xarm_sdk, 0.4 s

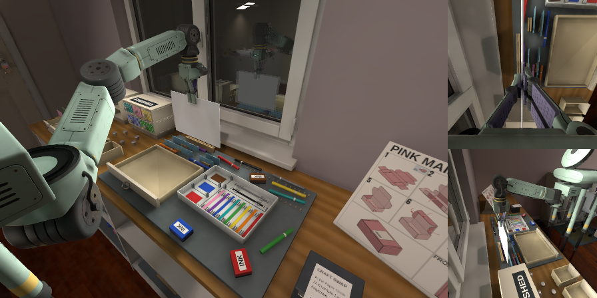R 817 238 269, 1 1 -100, -100 0 -1, 2. Base. Camera 207 -396 563, 67 51 -54, 61 -79 0
arm.set_servo_cartesian([816.6, 237.8, 268.6, -179.5, 0.3, -89.9])
arm.set_gripper_position(11)
base.move(0.0, 0.0, 0.0)

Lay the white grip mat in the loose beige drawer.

arm.set_servo_cartesian([714.6, 240.1, 280.6, -181.5, -0.8, -89.9])
arm.set_gripper_position(0)
base.move(-0.1, 0.0, 0.0)
